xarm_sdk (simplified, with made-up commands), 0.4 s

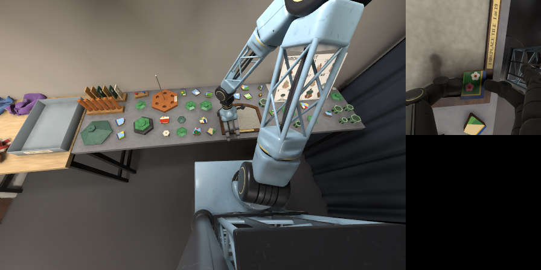R 455 10 31, -18 -22 -96, -97 -8 21, 37, tips 0 -31 158, 30 100 174, 0 29 161, -30 100 174. Base. Head -2 63. Camera 3 201 802, 45 -1 -89, -3 -100 0
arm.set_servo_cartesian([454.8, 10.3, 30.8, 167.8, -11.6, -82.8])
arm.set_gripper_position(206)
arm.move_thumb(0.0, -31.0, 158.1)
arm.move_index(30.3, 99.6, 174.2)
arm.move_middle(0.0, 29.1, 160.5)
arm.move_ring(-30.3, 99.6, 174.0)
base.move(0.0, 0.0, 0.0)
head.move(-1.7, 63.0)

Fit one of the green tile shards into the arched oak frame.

arm.set_servo_cartesian([454.0, 11.5, 22.9, 167.9, -11.5, -82.7])
arm.set_gripper_position(123)
arm.move_thumb(0.0, -28.1, 157.0)
arm.move_index(30.3, 99.9, 173.7)
arm.move_middle(0.0, 23.5, 158.2)
arm.move_ring(-30.3, 100.3, 173.7)
head.move(-1.6, 63.0)
